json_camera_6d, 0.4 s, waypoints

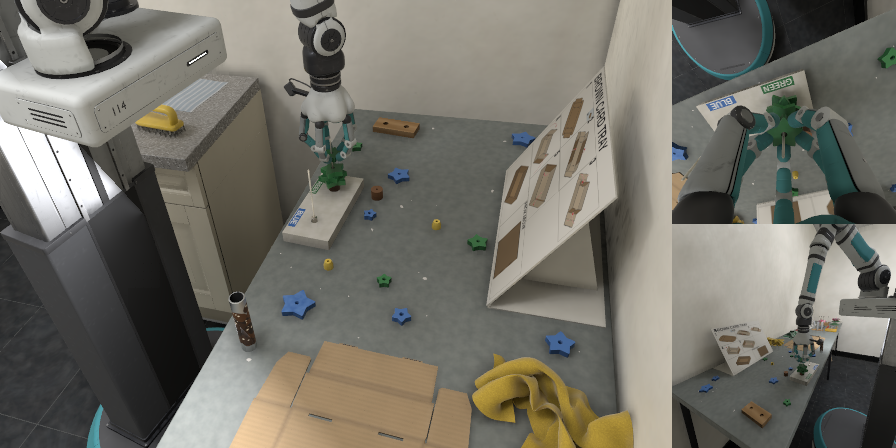R -10 -152 1203, 7 77 63, 100 -2 -8, 27, tips 0 -22 146, 21 -7 146, 13 17 146, -13 17 146, -20 -7 146. Base. Camera 1568, -7 -77 -64
{"arm": {"position": [-0.010, -0.152, 1.203], "rotation": [0.047, -0.634, 0.772, 0.997, -0.021, -0.077], "gripper": 0.027, "thumb": [0.000, -0.022, 0.146], "index": [0.021, -0.007, 0.146], "middle": [0.013, 0.017, 0.146], "ring": [-0.013, 0.017, 0.146], "little": [-0.020, -0.007, 0.146]}, "base": [0.000, 0.000, 0.000]}

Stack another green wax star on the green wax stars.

{"arm": {"position": [-0.008, -0.131, 1.219], "rotation": [0.046, -0.636, 0.771, 0.997, -0.023, -0.079], "gripper": 0.013, "thumb": [0.000, -0.021, 0.146], "index": [0.020, -0.007, 0.146], "middle": [0.013, 0.016, 0.146], "ring": [-0.013, 0.016, 0.146], "little": [-0.019, -0.007, 0.146]}, "base": [0.000, 0.000, 0.000]}
